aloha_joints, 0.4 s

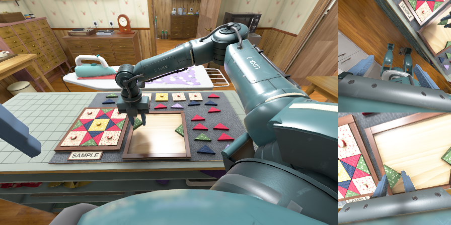R joints 105 35 -114 100 -80 73 96, 465 -149 79, 0 0 -100, -57 -82 0, 36. L joints 146 37 -100 120 -40 90 -101, 269 106 332, 0 0 -100, 0 -100 0, 110. Torso joints 397. Base. Head -35 43. Camera 97 -48 470, 60 -42 -68, -58 -82 0
[2.540, 0.640, -1.749, 2.098, -0.700, 1.569, -1.755, 1.00, 1.832, 0.606, -1.995, 1.742, -1.400, 1.270, 1.668, 0.33, 0.397, 0.000, 0.000, 0.000, -0.614, 0.750]

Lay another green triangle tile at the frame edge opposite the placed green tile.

[2.541, 0.640, -1.749, 2.098, -0.700, 1.569, -1.755, 1.00, 1.769, 0.603, -2.020, 1.737, -1.460, 1.207, 1.673, 0.29, 0.397, 0.000, 0.000, 0.000, -0.612, 0.750]
